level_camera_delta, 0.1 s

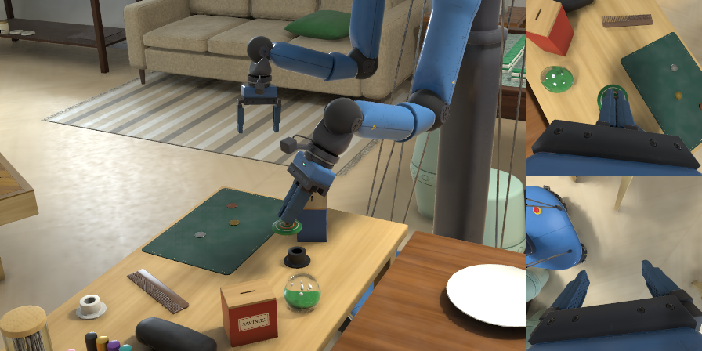R -48 711 1853, -7 99 -11, -98 -10 -19, 94. L 18 655 1216, -51 84 -19, -36 0 93, 6. Base. Camera 768, -2 42 91, 100 5 0

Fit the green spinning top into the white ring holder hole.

R500500500 L491495496500500500494 B500500500
